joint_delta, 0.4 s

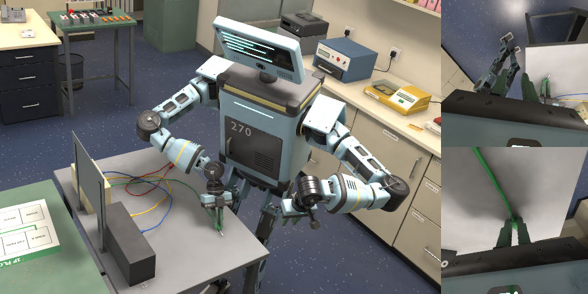R joints 87 18 -109 115 39 -59 58, 355 45 16, 30 39 -87, -82 57 -3, 13. L joints 65 70 -50 122 101 -97 -83, 325 302 166, -22 -25 -94, 74 -67 0, 29. Torso joints 494. Base. Camera 1479 649 1196, -73 -41 -54, -55 83 11

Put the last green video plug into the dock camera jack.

R521505526515528466515487 B500500500
